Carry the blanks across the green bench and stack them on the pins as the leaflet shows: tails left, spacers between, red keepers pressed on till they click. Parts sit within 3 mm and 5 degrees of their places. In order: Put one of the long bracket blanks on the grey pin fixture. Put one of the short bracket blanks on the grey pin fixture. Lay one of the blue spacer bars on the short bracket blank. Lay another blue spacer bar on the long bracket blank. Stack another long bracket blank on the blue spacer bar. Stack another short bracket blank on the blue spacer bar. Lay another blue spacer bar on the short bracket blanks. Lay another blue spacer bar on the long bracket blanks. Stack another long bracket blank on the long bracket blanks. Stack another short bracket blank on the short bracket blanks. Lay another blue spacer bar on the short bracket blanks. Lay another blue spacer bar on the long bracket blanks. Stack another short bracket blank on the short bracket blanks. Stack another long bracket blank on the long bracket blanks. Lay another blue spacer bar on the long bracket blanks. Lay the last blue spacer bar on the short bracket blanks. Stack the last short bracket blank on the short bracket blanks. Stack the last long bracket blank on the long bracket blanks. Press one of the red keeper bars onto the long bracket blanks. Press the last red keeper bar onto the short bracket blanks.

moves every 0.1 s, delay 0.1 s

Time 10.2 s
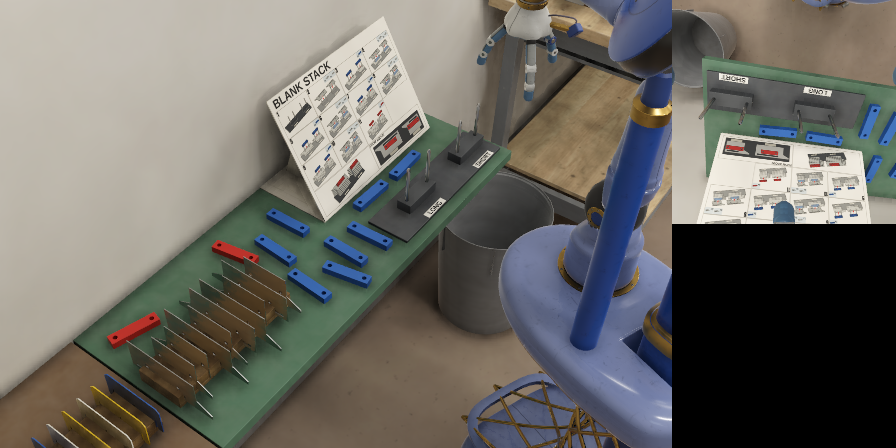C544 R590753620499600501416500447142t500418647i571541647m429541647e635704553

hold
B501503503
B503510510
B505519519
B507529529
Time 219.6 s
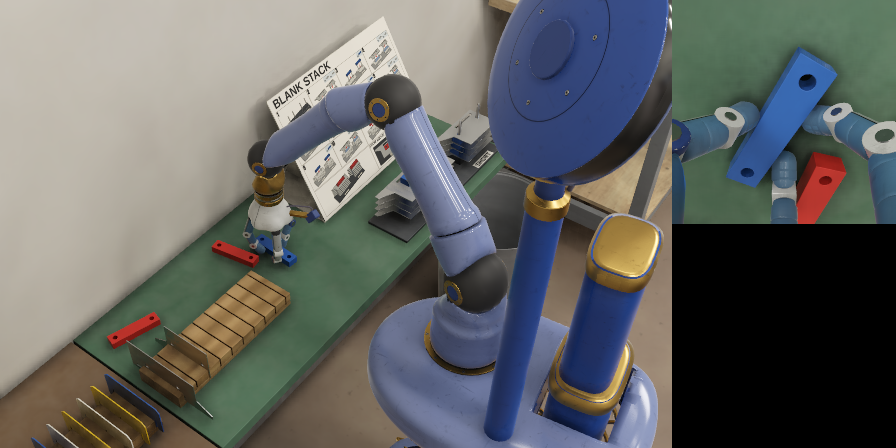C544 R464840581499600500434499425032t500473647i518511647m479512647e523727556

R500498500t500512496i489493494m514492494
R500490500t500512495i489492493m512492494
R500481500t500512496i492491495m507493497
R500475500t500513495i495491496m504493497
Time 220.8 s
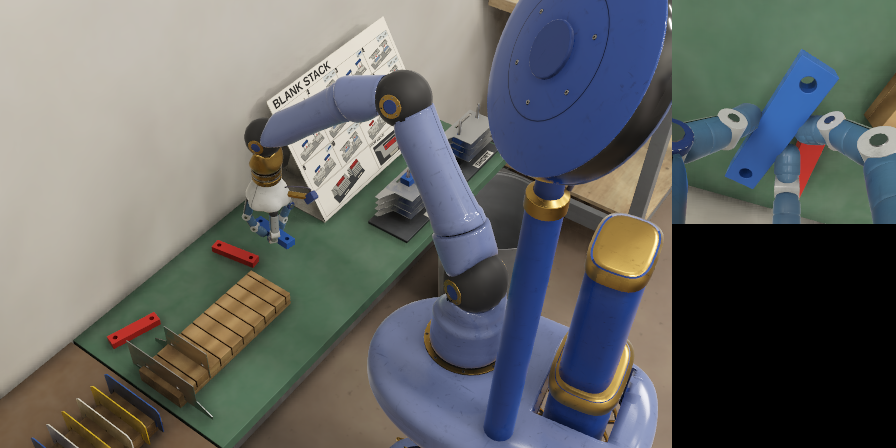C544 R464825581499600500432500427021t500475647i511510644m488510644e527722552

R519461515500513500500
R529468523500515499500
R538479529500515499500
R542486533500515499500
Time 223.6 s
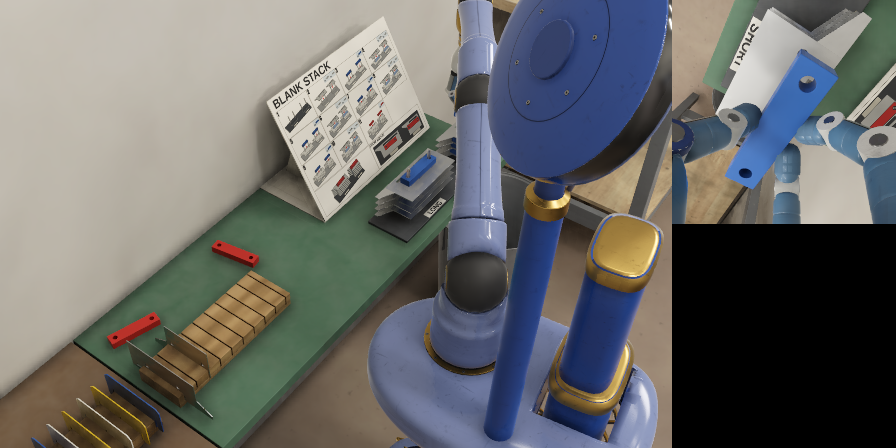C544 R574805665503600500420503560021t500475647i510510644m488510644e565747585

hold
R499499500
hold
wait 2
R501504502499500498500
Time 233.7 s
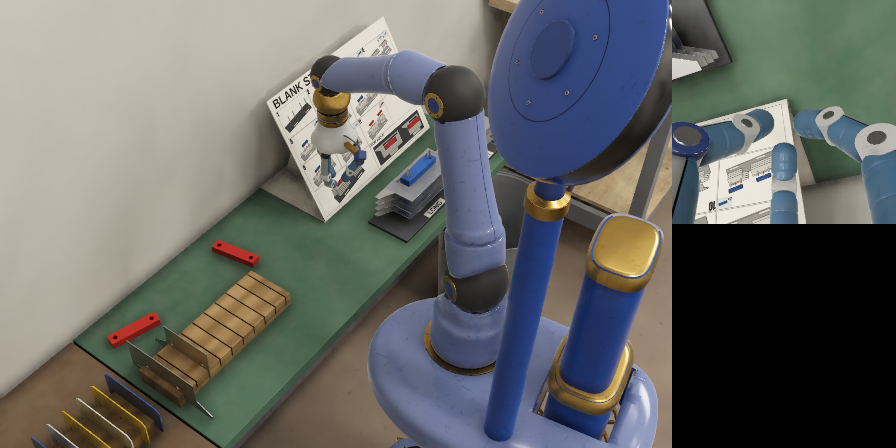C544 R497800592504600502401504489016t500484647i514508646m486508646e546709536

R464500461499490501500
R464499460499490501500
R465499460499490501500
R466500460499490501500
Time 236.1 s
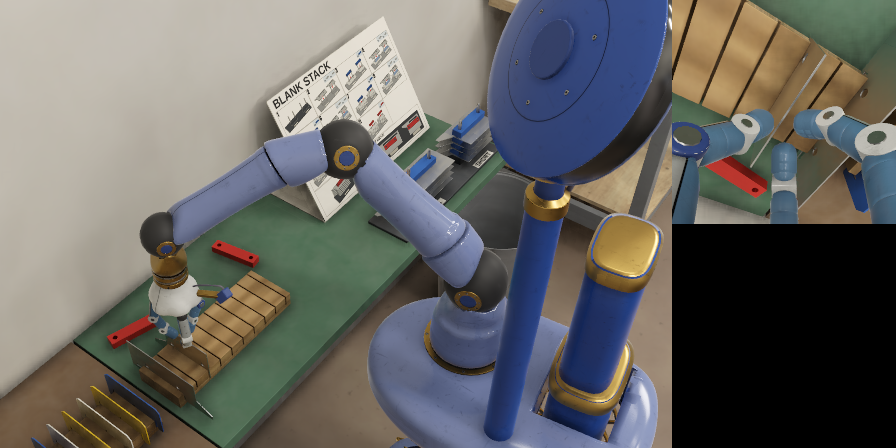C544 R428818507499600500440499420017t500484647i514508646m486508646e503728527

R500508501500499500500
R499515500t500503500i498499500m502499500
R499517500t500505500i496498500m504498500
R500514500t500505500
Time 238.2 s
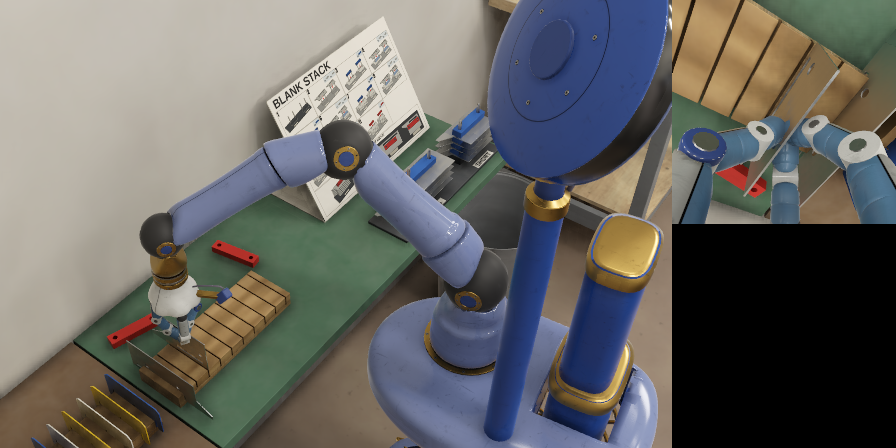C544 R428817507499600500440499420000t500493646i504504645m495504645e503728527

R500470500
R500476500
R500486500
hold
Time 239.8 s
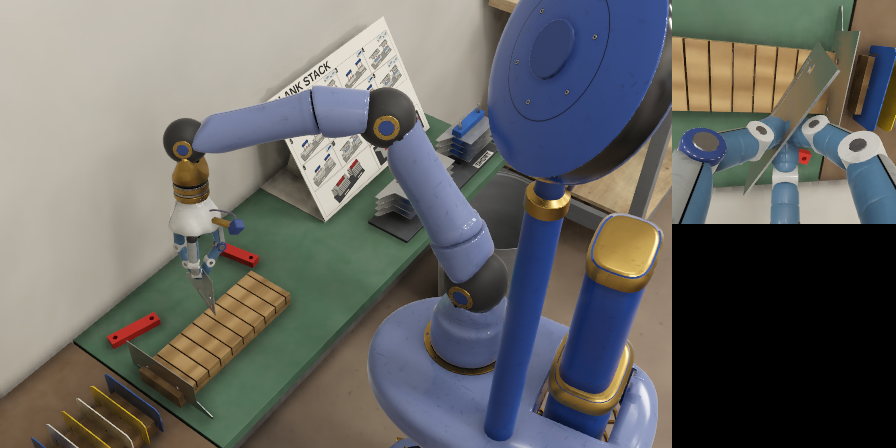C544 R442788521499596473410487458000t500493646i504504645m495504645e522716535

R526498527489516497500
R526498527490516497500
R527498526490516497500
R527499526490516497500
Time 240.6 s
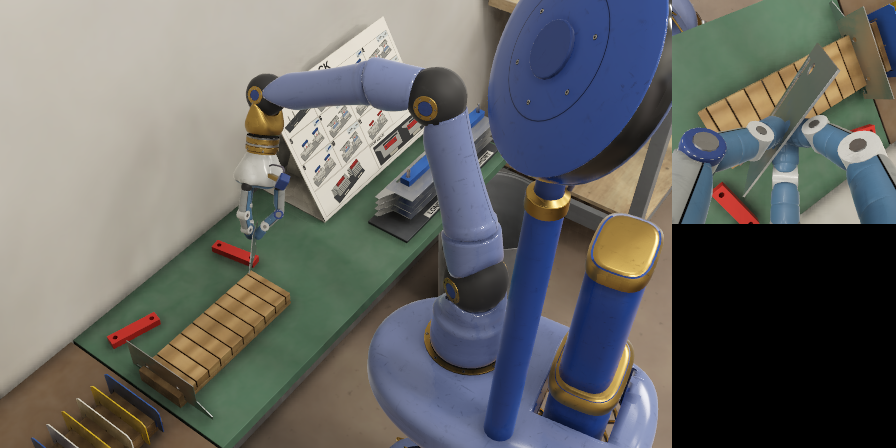C544 R463786541487585449401488506000t500493646i504504645m495504645e539711538

R527499526489516498500
R526499526489516498500
R526499526489515497500
R527499526490515497500
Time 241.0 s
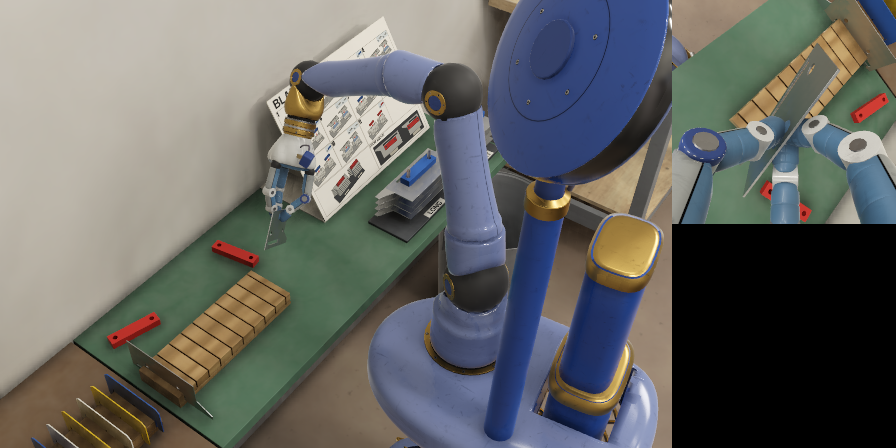C544 R474786553475577441405494531000t500493646i504504645m495504645e545710539

R527499525490516498500
R527498525489516498500
R527499525489515498500
R526500525489515499500
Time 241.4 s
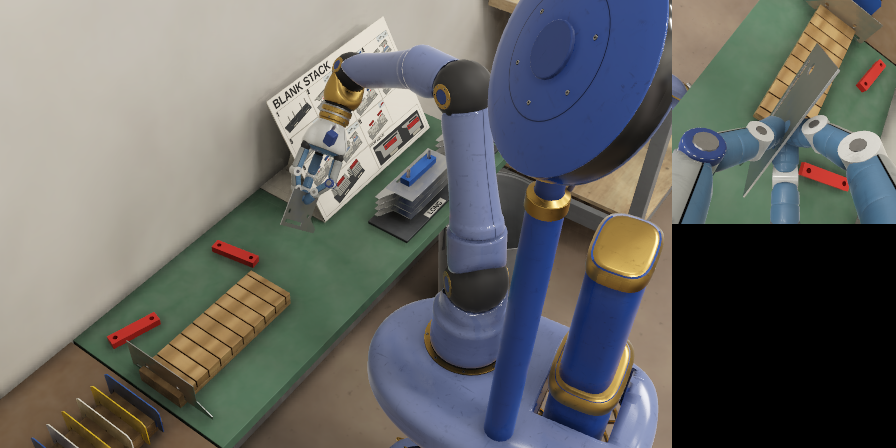C544 R485785564463568437415503553000t500493646i504504645m495504645e550710542

R526500525489515499500
R527500526489515499500
R527500525489515499500
R527500524489515499500
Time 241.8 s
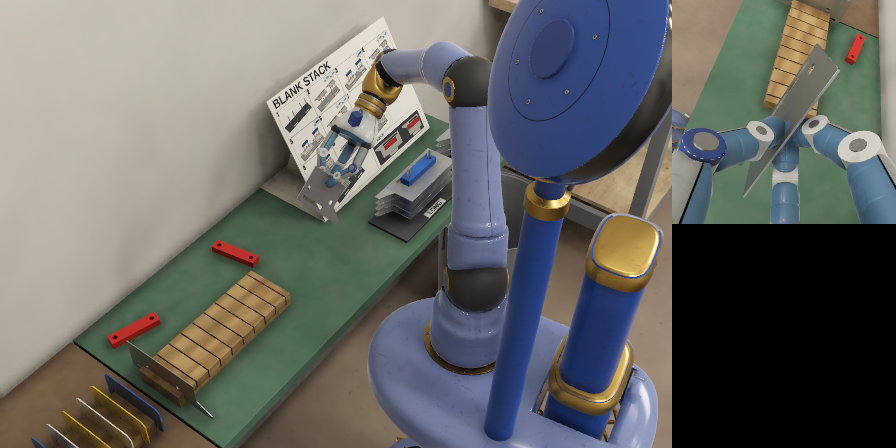C544 R498785576447557437432516572000t500493646i504504645m495504645e556712548

R526500524489515499500
R526500525489516499500
R526500525488516499500
R527501524488515500500
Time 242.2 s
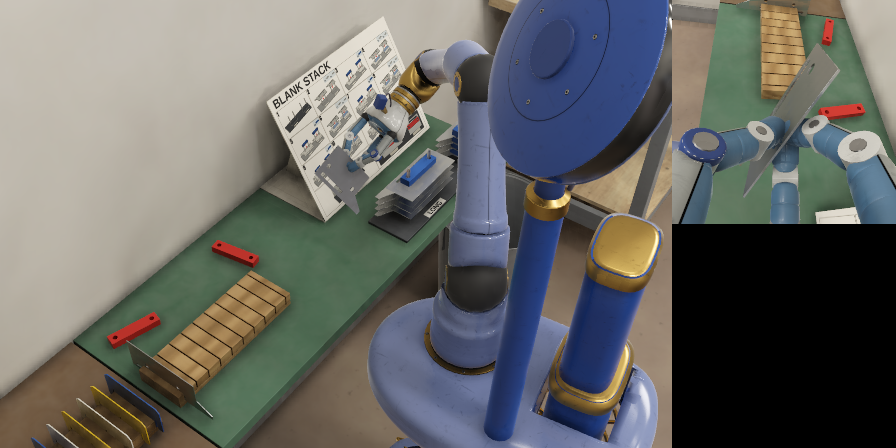C544 R508784586435548442449528581000t500493646i504504645m495504645e560714552

R527502524489515500500e517510513
R526501524489515500500
R526501524488515500500
R526502524488515500500
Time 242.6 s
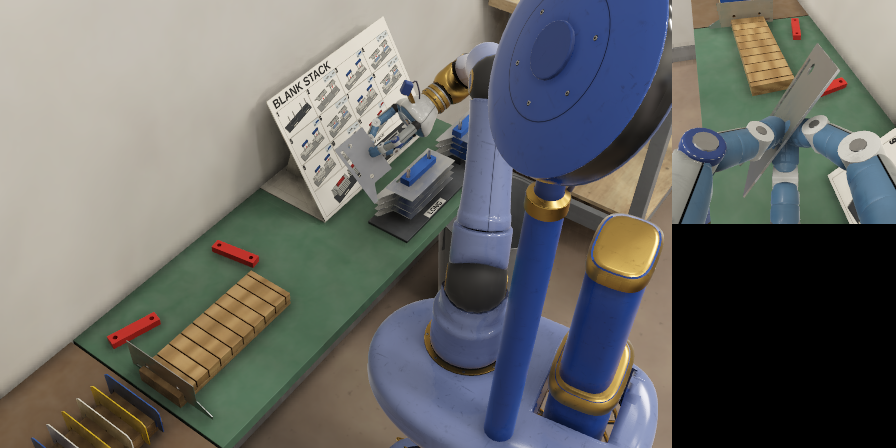C544 R519784597422539450468543584000t500493646i504504645m495504645e566718558

R527502524489516501500
R526502524489516501500
R526502524488515501500
R526503524488515501500
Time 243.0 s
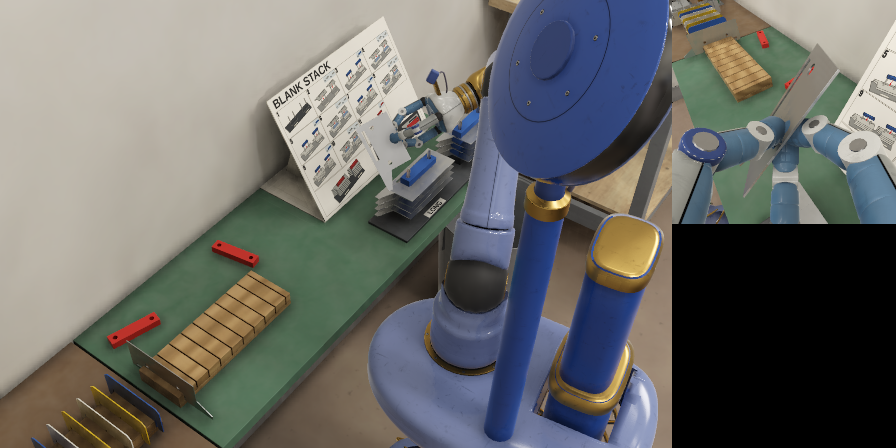C544 R530785608412531464487558581000t500493646i504504645m495504645e572723563

R526503524489515502500
R526503524489516502500
R526503524489516502500
R526504523489515502500
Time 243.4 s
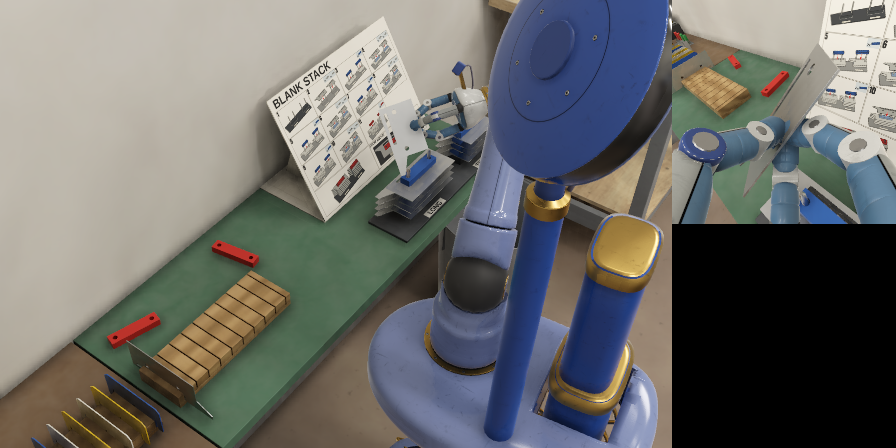C544 R542786619405523480503571571000t500493646i504504645m495504645e579728567

R525505523488515502500
R525505523488516502500
R525505523489516503500
R525506523489516503500
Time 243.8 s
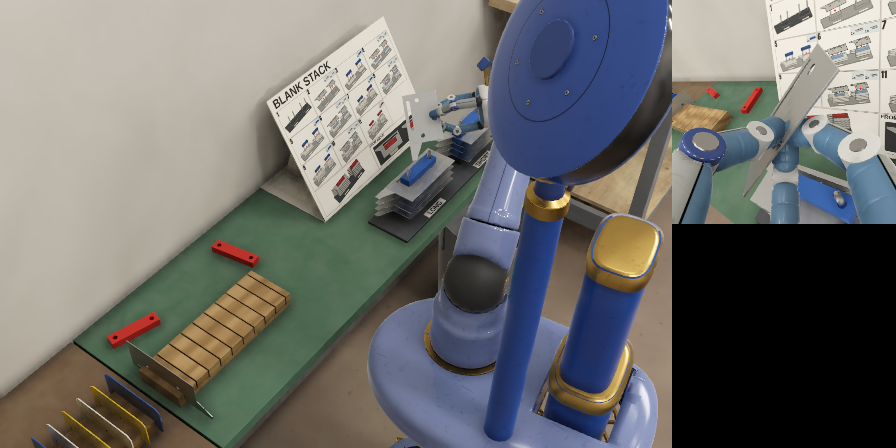C544 R553788630402518499515582555000t500493646i504504645m495504645e584732569

R525507524489516503500
R525507523489516504500
R524507523489516504500
R524509523489516503500
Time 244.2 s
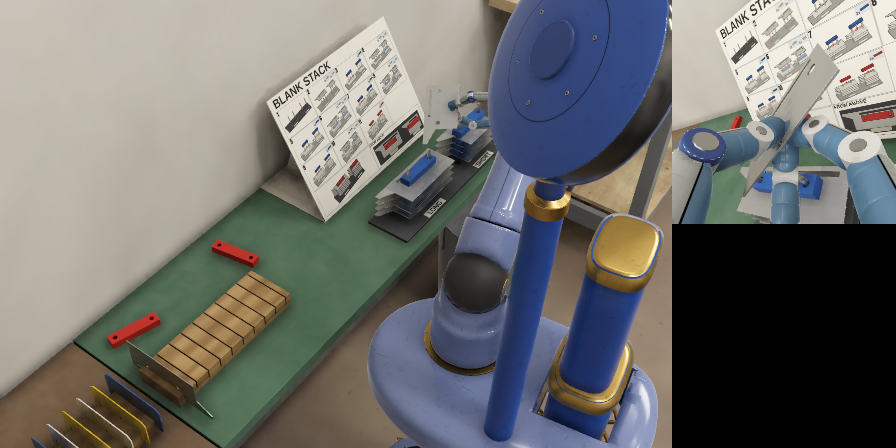C544 R564791641403515519521591536000t500493646i504504645m495504645e589737571

R524510523489516503500
R524511522490516505500
R523512522490516505500
R521515521490516505500
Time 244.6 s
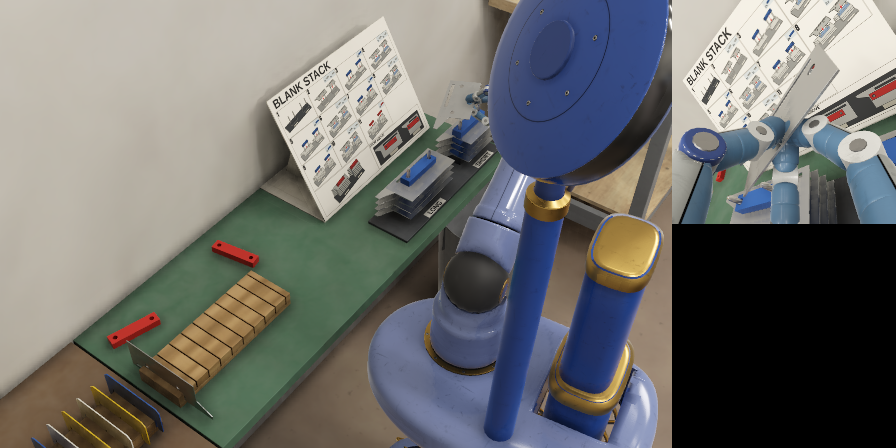C544 R575795651408513538520597516000t500493646i504504645m495504645e594741573

R517520517490516504500
R513525512490515504500
R507522506493512503500
R502517502495508502500
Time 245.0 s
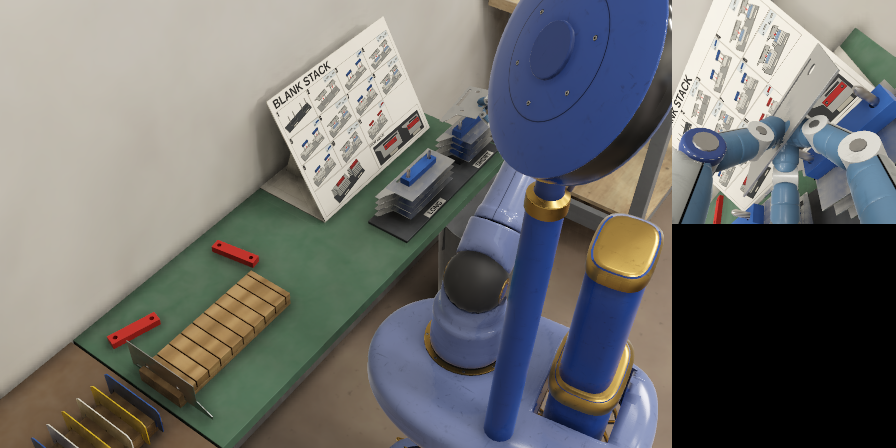C544 R582805659418514555515599497000t500493646i504505645m495504645e596745574

R499509500497504501500
R499503500
hold
hold
R499505500500501500500
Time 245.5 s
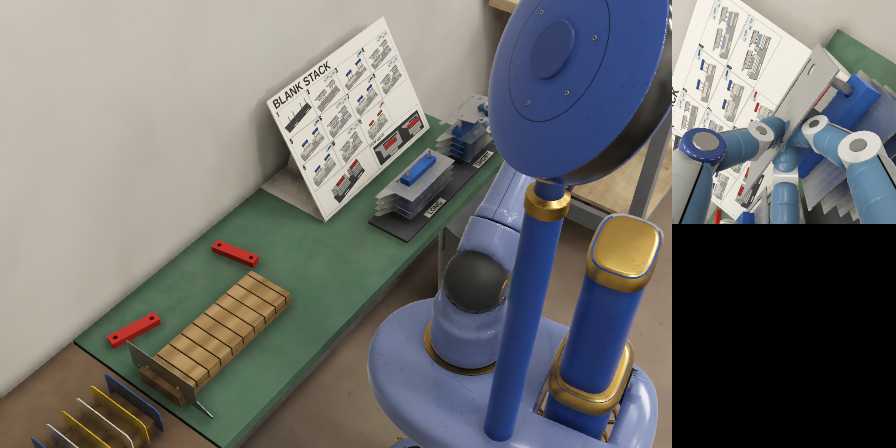C544 R582808659421515559514599493000t500493646i504505645m495504645e596745574

R499511500501501501500
R499513500
R499512500
R499512500
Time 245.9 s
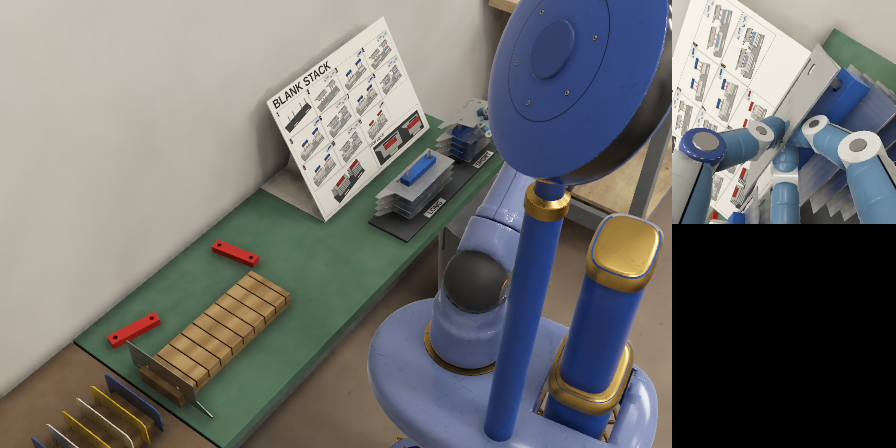C544 R582812659421514560513599494000t500493646i504505645m495504645e597747575

R500511500
R500507500
hold
hold
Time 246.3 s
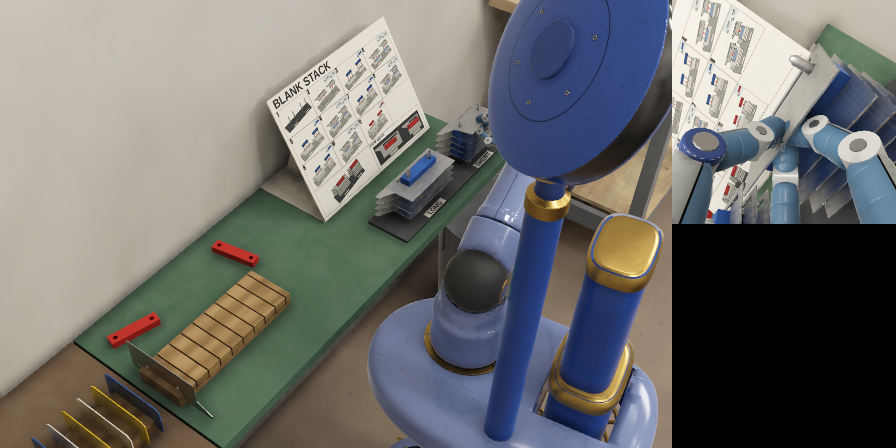C544 R582816659421514560513599494000t500493646i504505645m495504645e598750576

hold
R500500500t500515492i483489487m517489488
R500501500t500499500i499500500m501500500
Ri501500500m499500500
R500500500t500499500i501500500m499501500
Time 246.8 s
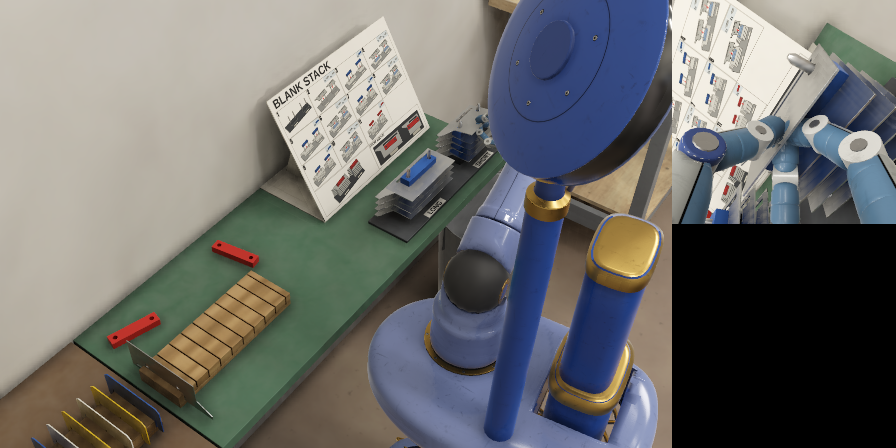C544 R582817659421514560513599494000t500491647i506505646m494505646e598751576

Rt500499499i501500499m499500499
Rt500498499i502501499m498501499
Rt500494500i507503500m495502500
Rt500493500i509503500m495502501
Rt500495501i507502501m495502502
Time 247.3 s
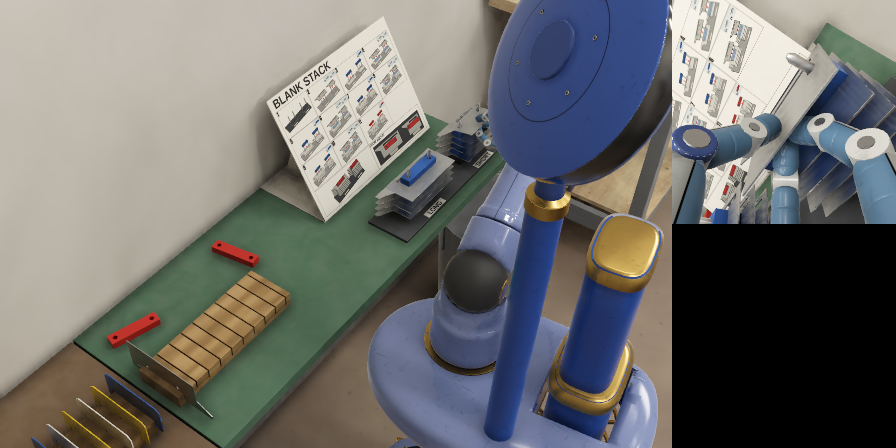C544 R582817659421514560513599494007t500488646i508507646m491507645e598751576

Ri505501501m495501501
Ri503501501m496501501
hold
R501500499m498501501
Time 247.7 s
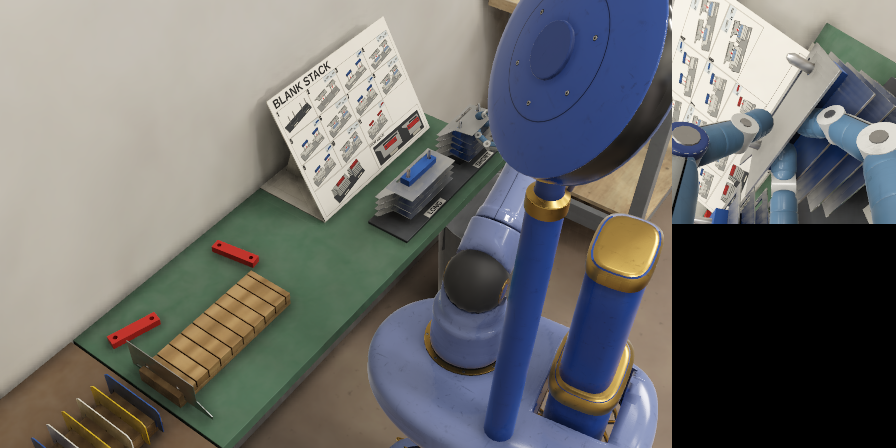C544 R582817659421514560513599494018t500483647i515508646m486508646e598750576

R509500493
R516497487
R513483482498496499500i499500501m501500500
R504470479495491498500i498499500
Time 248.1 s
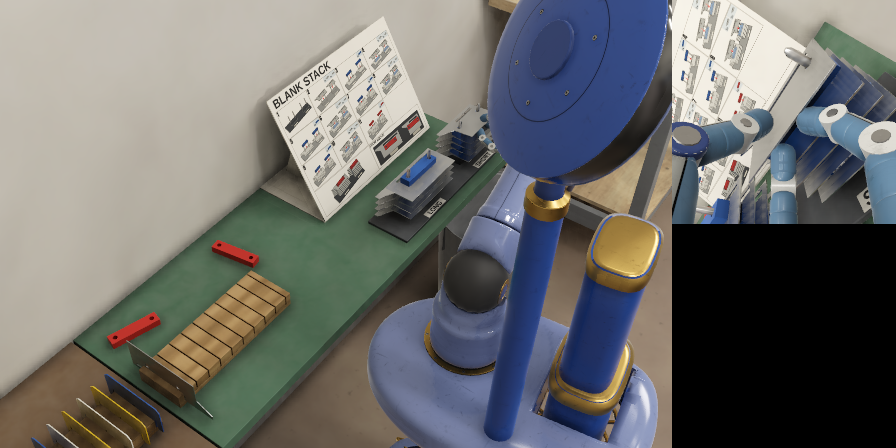C544 R586816656421514560513599494020t500483647i516509647m484509647e599750575

R486471473494487498500
R470481467493485498500
R462489465492485497500
R460493464492484497500
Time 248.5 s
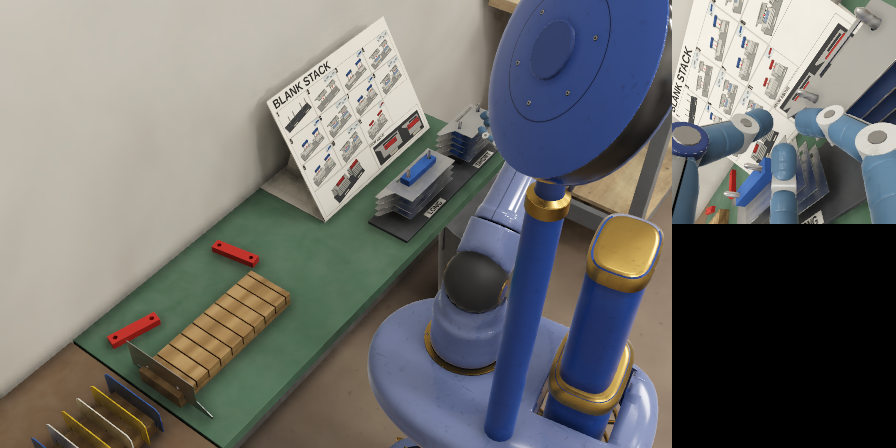C544 R581806644413521545517598488018t500483647i515508647m485509647e595740570

R459495464493484497500
R459496464493484496500
R459496464493484495500
R459496464493485494500
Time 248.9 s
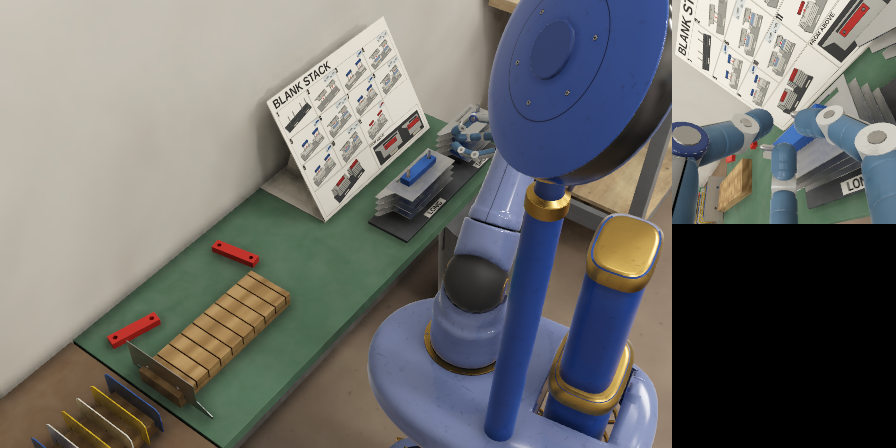C544 R563804628407530523526595482018t500483647i515508647m485509647e586730567

R458496464493485494500
R458496464493485494500
R459496464493485493500
R458497464494485493500
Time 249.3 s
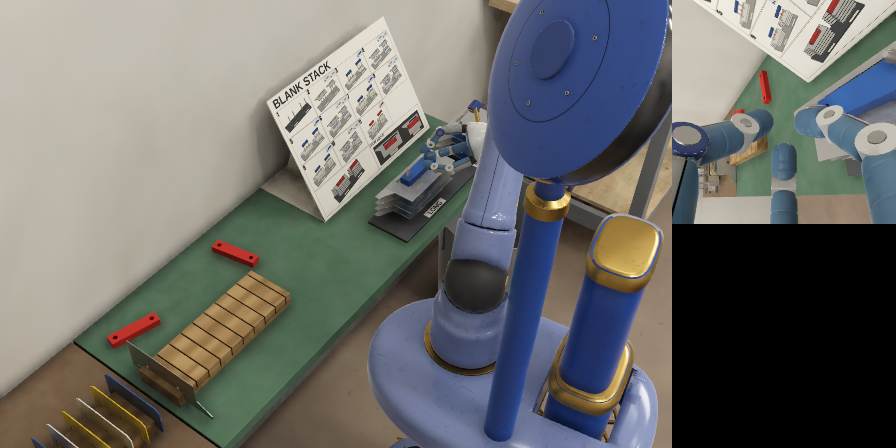C544 R543803610408540498539590479018t500483647i515508647m485509647e573720559

R458497464495485492500
R458497464496486491500
R458496463496486490500
R458496463496486490500
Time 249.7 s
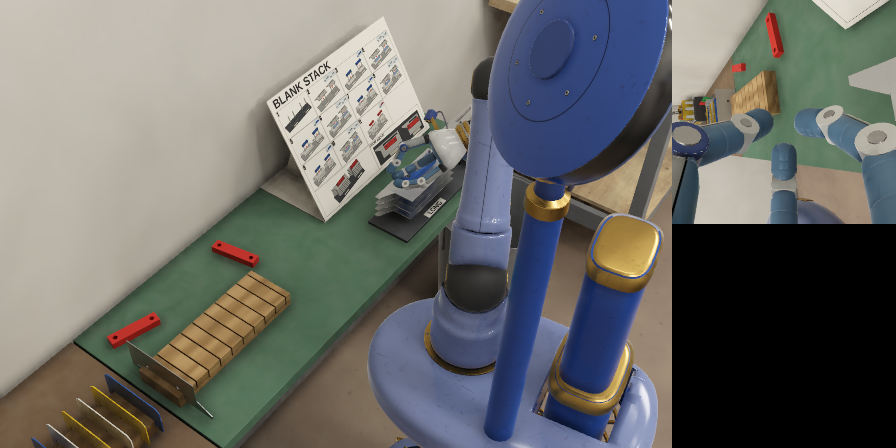C544 R528802596415549479552583482018t500483647i515508647m485509647e566715553

R459497464497486491500
R459497464498487491500
R459497464499487490500
R458497464500487489500
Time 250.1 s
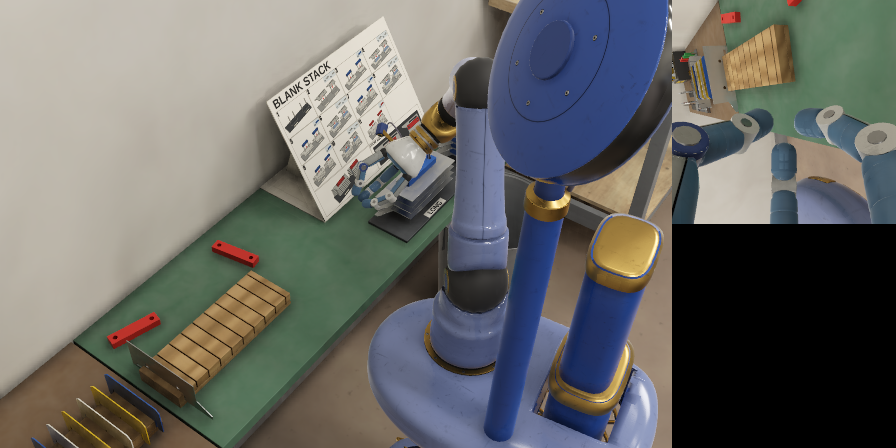C544 R510802579429559461566574491018t500483647i515508647m485509647e557711544

R458498464500487489500
R459498463501488490500
R459497463502488490500
R459497463503488490500
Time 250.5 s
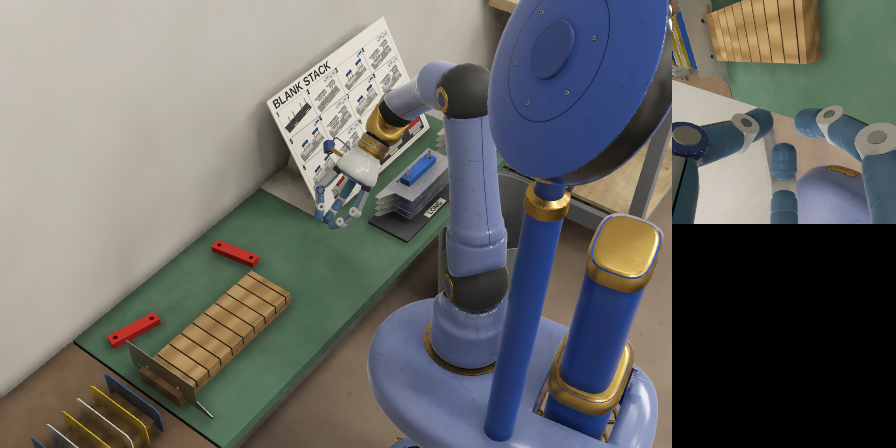C544 R493801563448569449578562505018t500483647i515508647m485509647e551708536

R458498464505489490500
R458498464506489491500
R458498463506489491500
R459499462506489491500
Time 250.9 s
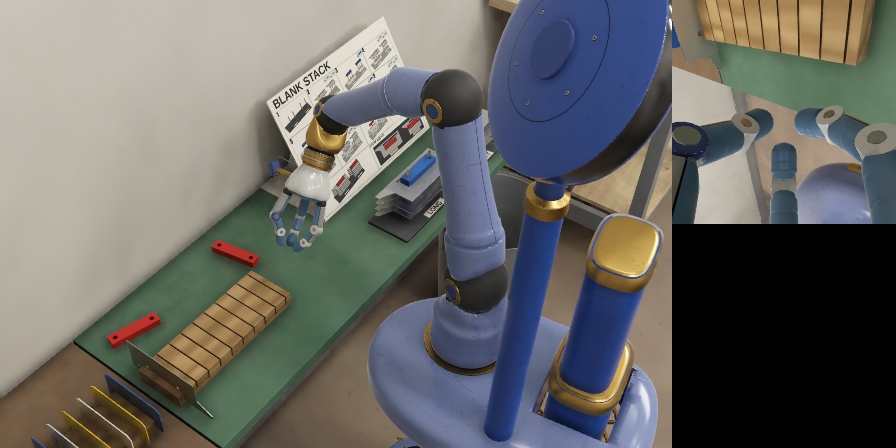C544 R475800546469579447584548524018t500483647i515508647m485509647e544708532

R458499462508489492500e476507502
R458499462509489494500
R459499463510490494500
R459499462510490494500
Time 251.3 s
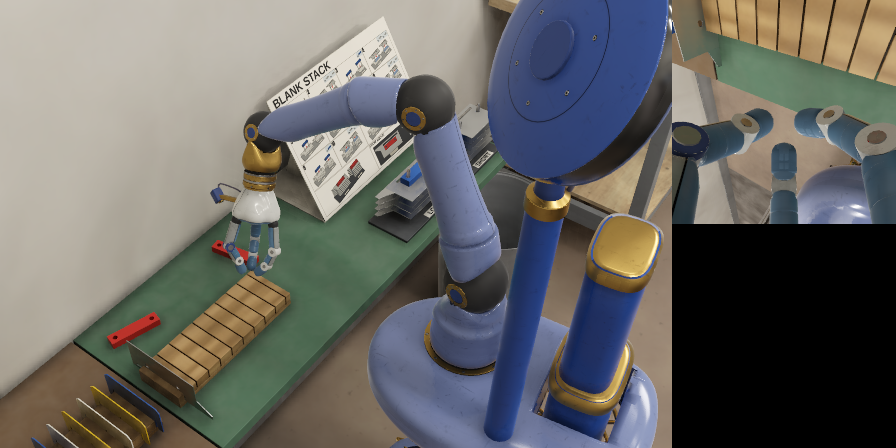C544 R457800530489588453584533543018t500483647i515508647m485509647e532711533

R459499462511490496500
R459500462512490498500
R459500462513490499500
R460502462513490500500
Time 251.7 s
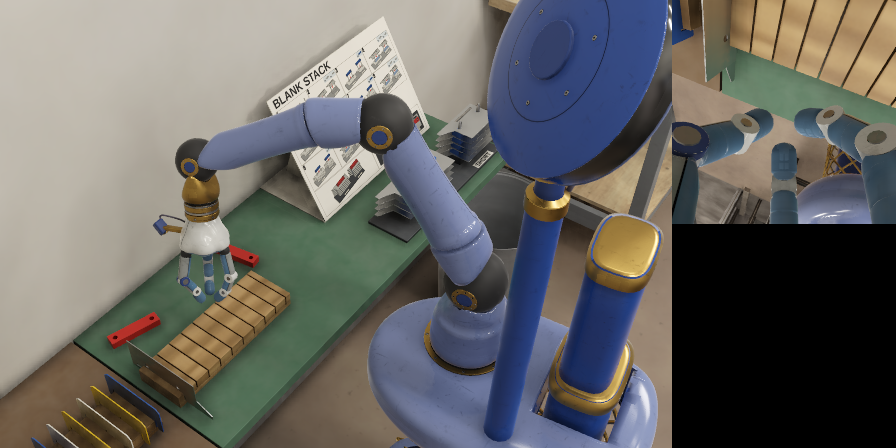C544 R440800514502595468578519560018t500483647i515508647m485509647e516718528

R461508463512490502500
R465516466512490503500
R475529476512491504500
R486538486511492505500e486513485
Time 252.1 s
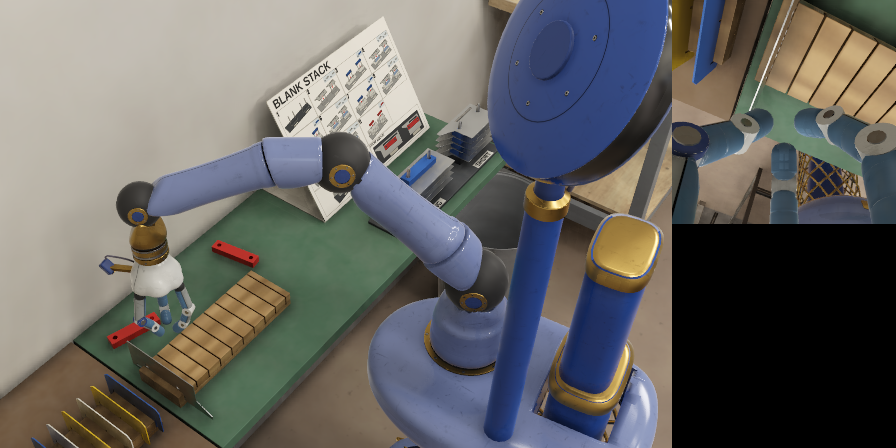C544 R422805497504599489566505575018t500483647i515508647m485509647e497732515

R495533495508494505500
R499523499505495503500
R501511501
hold
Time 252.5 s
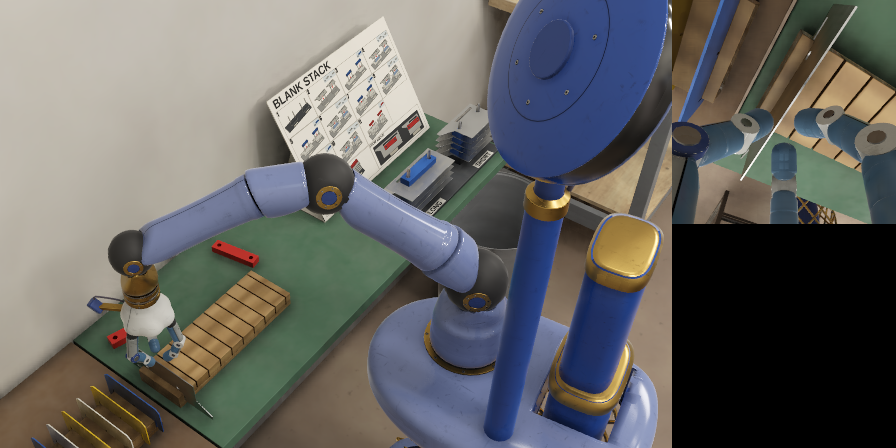C544 R419817494500600499560500580018t500483647i515508647m485509647e495734512

hold
R500500501
R500502501
R501508501
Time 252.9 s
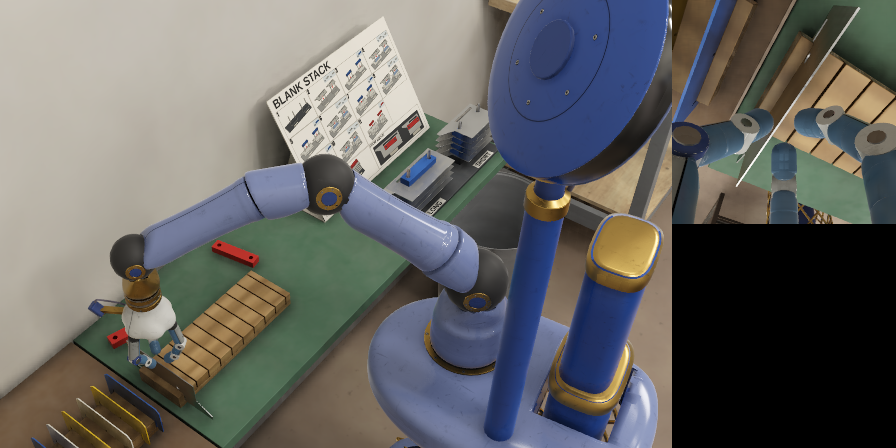C544 R419818494500600500560500580018t500483647i515508647m485509647e495734512

R502514501500501500500t500503500i497499500m504498500
R501516501t500506500i495497500m505497500
R500514500m506497500
R500508500t500506500i495497500m506497500
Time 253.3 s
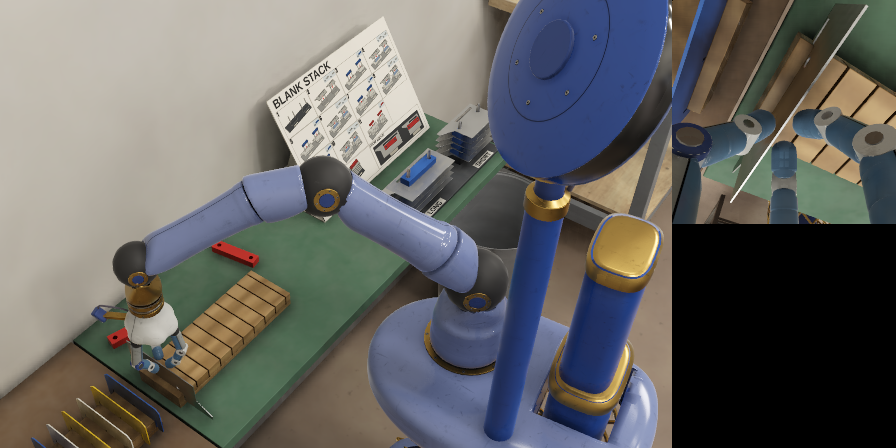C544 R419823495500600500560500580013t500486647i513507647m488507647e494735512

Rt500506500i495497500m506497500
R500500500t500504500i495497500m506496499
Rt500506496i492495495m508494494
Rt500517489i480487484m520487483
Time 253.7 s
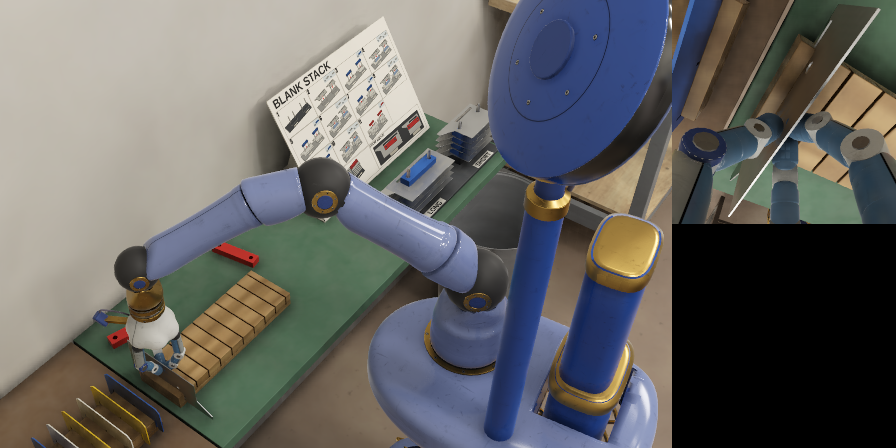C544 R419825495500600500560500580002t500491648i508505648m493505648e494736512

Rt500526481i470482471m530481471
Rt500528479i469481469m532481468
Rt500527481i469482470
hold
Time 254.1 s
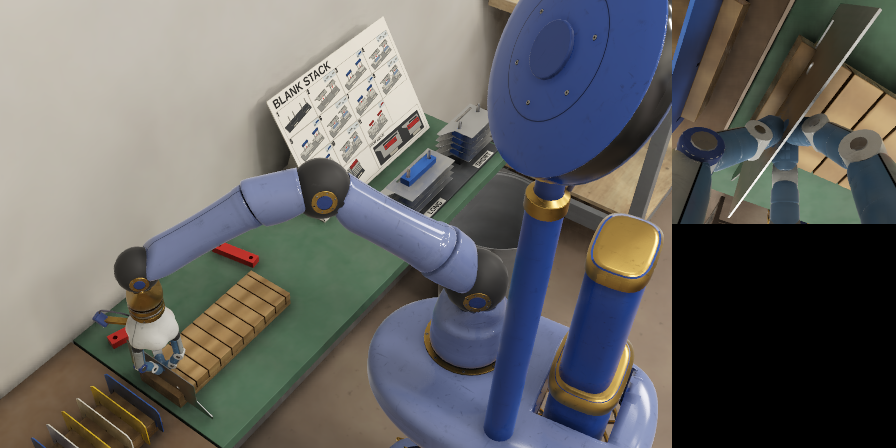C544 R419825495500600500560500580000t500493646i505504645m495504646e494736512

hold
R500492500m531481469
R500484500
R501479500
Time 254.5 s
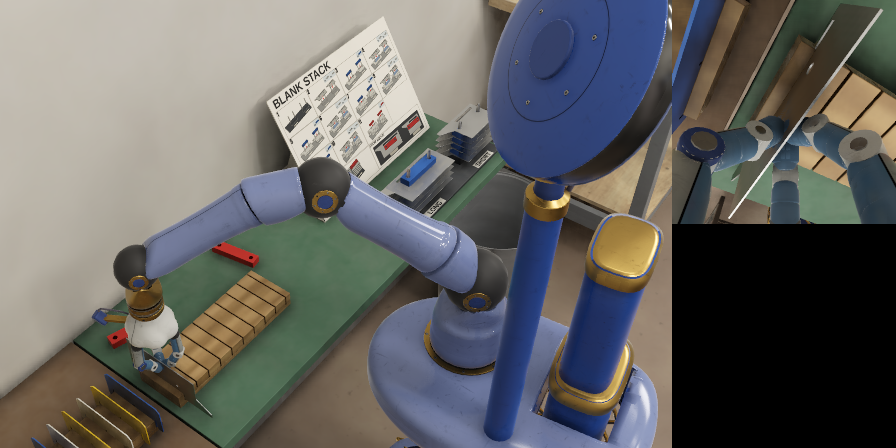C544 R419823495500600500560500580000t500493646i505504645m495504646e494735512

R500475500
R500470500
R500466500
R500469500
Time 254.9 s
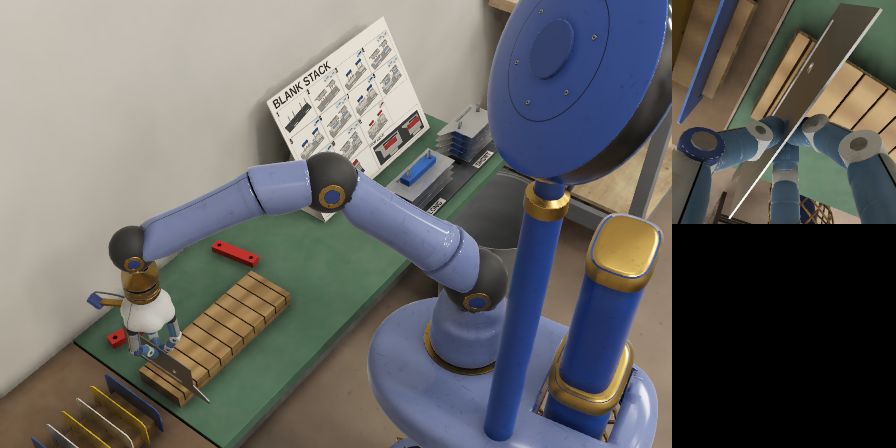C544 R419811495500600500560501580000t500493646i505504645m495504646e496732512

R500476500
R500486500
hold
hold
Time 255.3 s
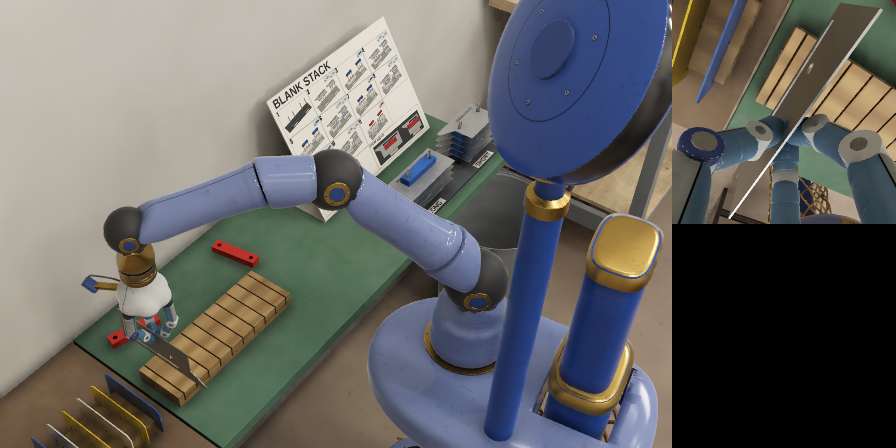C544 R419803495500600500560500580000t500493646i505504645m495504646e498730511

hold
R500489501497501498500
R501478503493503496500
R507470509489505494500
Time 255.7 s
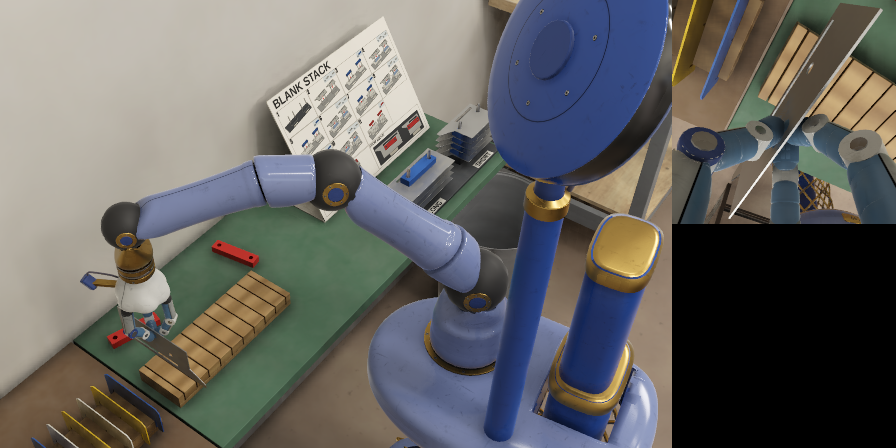C544 R420799495503600495562502579000t500493646i505504645m495504646e498731512

R514467516485506493500
R523476525483506495500
R531488532482507496500e528480536
R536495534482508498500e534479536
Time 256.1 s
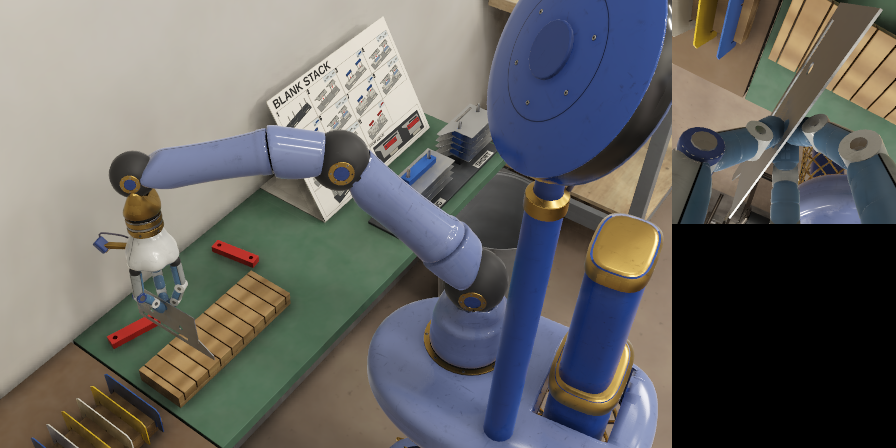C544 R427789502508596475568513572000t500493646i505504645m495504646e501728520

R536499535482508500500
R536500535483509503500
R537500535484511505500
R538501535485511506500
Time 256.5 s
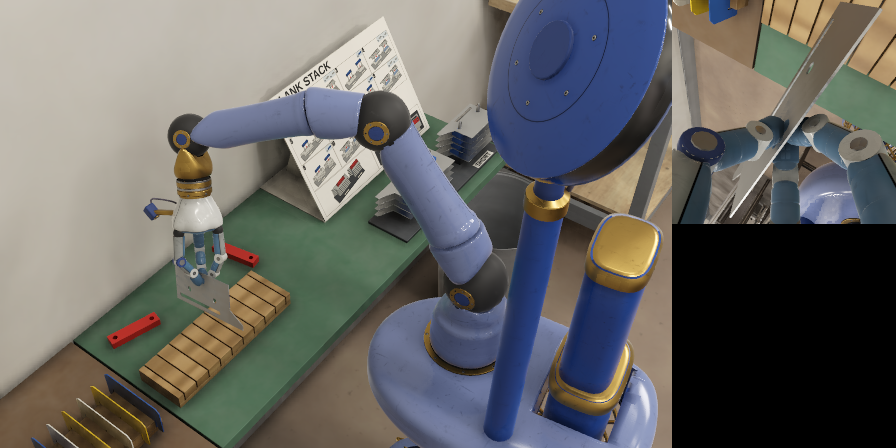C544 R442789516501587450576532557000t500493646i505504645m495504645e517719533

R537501534486511507500
R537502534488512509500
R538502534490512511500
R538502533491513511500
